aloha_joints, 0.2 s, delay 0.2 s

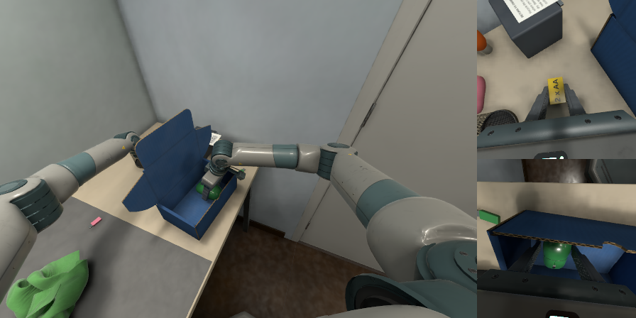R joints 60 30 -79 99 -124 74 -154, 631 -79 23, 22 20 -96, -66 75 0, 80. L joints 71 15 -89 46 -81 52 -44, 813 63 19, 18 -43 -88, -92 -39 0, 38. Torso joints 881. Base. Camera 135 -27 694, 67 -23 -71, -33 -94 0
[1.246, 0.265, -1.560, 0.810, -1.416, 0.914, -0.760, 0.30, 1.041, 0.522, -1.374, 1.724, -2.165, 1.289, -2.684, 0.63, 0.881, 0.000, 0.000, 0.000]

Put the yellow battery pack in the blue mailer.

[1.300, 0.308, -1.578, 0.916, -1.438, 0.934, -0.634, 0.23, 1.081, 0.532, -1.359, 1.766, -2.129, 1.334, -2.666, 0.63, 0.881, 0.000, 0.000, 0.000]
